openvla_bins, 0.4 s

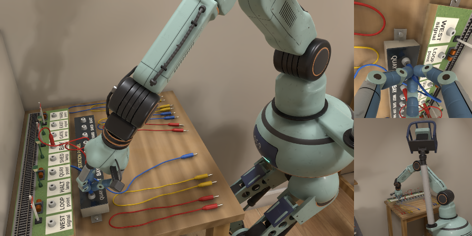R -195 149 750, -46 71 53, -87 -46 -14, 5, tips 0 -9 145, 9 4 146, -12 6 147. Base. Camera 612, 0 -83 -55

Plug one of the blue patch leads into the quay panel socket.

128 124 126 127 133 121 0 128 123 130 138 133 134 119 133 133 128 128 128
